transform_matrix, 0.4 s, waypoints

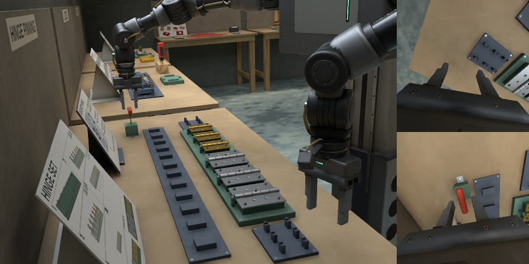R 413 -741 114, 2 1 -100, -94 35 -1, 40. L 465 307 104, 0 0 -100, -1 -100 0, 66. Base. Camera 1050 781 514, -51 -80 -31, -83 55 -6
right matrix: -0.346 -0.938 0.020 0.413 -0.938 0.347 0.013 -0.741 -0.019 -0.014 -1.000 0.114; gripper: 0.040
left matrix: 1.000 -0.006 -0.002 0.465 -0.006 -1.000 -0.001 0.307 -0.002 0.001 -1.000 0.104; gripper: 0.066
base: 0.000 0.000 0.000

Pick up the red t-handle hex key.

right matrix: -0.345 -0.938 0.034 0.418 -0.938 0.346 0.020 -0.739 -0.031 -0.025 -0.999 0.074
left matrix: 1.000 -0.006 -0.003 0.466 -0.006 -1.000 -0.001 0.305 -0.003 0.001 -1.000 0.104
base: 0.000 0.000 0.001
